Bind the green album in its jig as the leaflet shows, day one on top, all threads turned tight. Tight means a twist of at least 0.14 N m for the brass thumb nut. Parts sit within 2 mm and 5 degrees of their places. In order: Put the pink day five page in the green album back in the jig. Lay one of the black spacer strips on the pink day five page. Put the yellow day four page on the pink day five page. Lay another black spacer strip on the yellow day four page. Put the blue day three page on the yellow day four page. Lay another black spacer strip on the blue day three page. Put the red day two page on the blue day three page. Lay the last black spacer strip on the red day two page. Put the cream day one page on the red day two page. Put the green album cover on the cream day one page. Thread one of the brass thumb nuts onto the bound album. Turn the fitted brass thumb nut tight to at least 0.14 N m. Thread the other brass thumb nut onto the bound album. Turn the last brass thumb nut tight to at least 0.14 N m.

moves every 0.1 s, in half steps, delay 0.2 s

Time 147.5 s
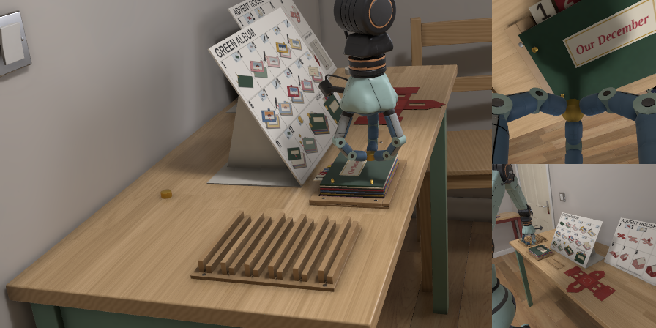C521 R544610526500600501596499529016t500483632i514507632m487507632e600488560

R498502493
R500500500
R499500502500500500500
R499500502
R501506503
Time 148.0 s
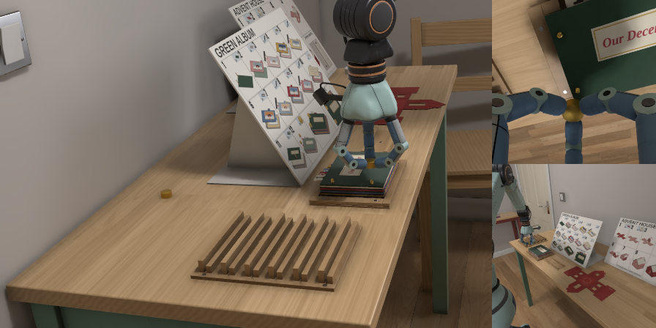C521 R543611522500600500592500539016t500483632i514507632m487507632e598490557

R500514504
R500518506
R500520506
R500518504
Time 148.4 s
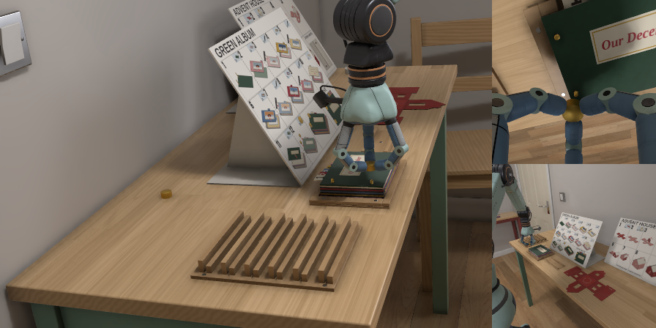C521 R543612523500600500592500539016t500483632i514507632m487507632e598490557

R500514504
R499510502
R500508500
R500508500
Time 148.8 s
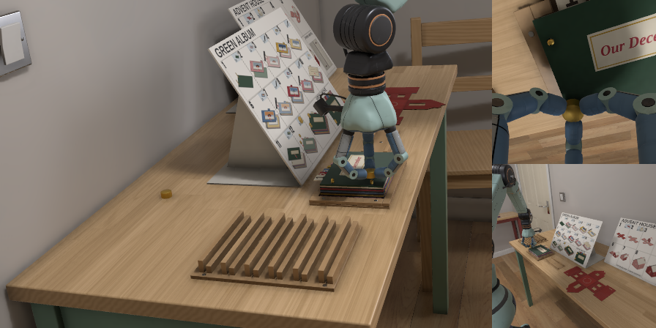C521 R543616524500600500592500539016t500483632i514507632m487507632e596492557

R500508500
R500506500
R500506500
hold
